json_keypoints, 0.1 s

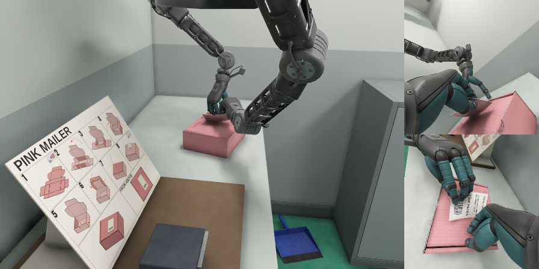R -279 -316 897, -34 -1 -94, 92 21 -34, 13, tips 15 33 124, 21 61 126, 4 61 125, -13 62 121. L -249 -226 930, -13 -75 -64, 12 63 -77, 0, tips 16 -41 124, 22 -51 125, 4 -53 125, -13 -53 120. Base. Camera 369 781 1358, -41 -82 -40, -90 44 1
{"right": {"points": [-237.5, -314.5, 1010.1, -293.8, -319.1, 903.0, -263.4, -312.3, 891.8], "thumb": [15.2, 32.9, 124.3], "index": [21.1, 61.0, 125.5], "middle": [4.2, 61.1, 125.3], "ring": [-12.7, 61.8, 121.3]}, "left": {"points": [-233.0, -135.9, 1007.2, -247.9, -220.1, 922.4, -250.3, -232.8, 937.7], "thumb": [15.9, -40.7, 123.6], "index": [21.9, -51.2, 125.2], "middle": [4.3, -53.0, 124.8], "ring": [-12.5, -53.3, 120.0]}, "base": [0.0, 0.0, 0.000]}

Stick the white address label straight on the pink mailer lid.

{"right": {"points": [-233.2, -320.9, 1023.6, -288.9, -326.5, 915.7, -253.0, -319.1, 903.7], "thumb": [15.2, 32.8, 124.6], "index": [21.5, 65.8, 126.8], "middle": [3.2, 66.9, 127.6], "ring": [-12.8, 61.6, 122.0]}, "left": {"points": [-228.8, -135.6, 1005.6, -245.6, -219.4, 920.8, -248.3, -232.0, 936.1], "thumb": [16.3, -49.7, 120.3], "index": [20.2, -42.2, 121.4], "middle": [4.4, -51.7, 124.3], "ring": [-12.2, -52.5, 119.8]}, "base": [0.0, -0.1, 0.000]}
